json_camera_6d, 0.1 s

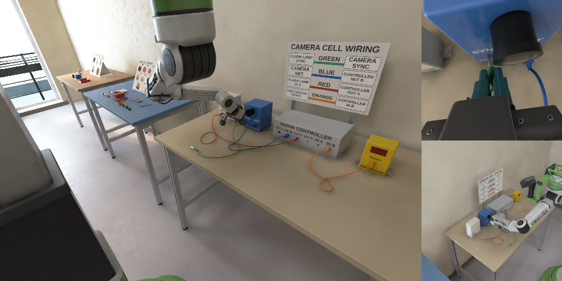R 184 -103 1209, 51 43 74, 68 32 -66, 11. Base. Camera 595, -8 -86 -51
{"arm": {"position": [0.184, -0.103, 1.209], "rotation": [0.522, -0.843, 0.130, 0.682, 0.321, -0.658], "gripper": 0.011}, "base": [0.000, 0.000, 0.000]}

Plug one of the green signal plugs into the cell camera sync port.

{"arm": {"position": [0.189, -0.105, 1.212], "rotation": [0.523, -0.843, 0.130, 0.681, 0.321, -0.659], "gripper": 0.000}, "base": [0.000, 0.000, 0.000]}
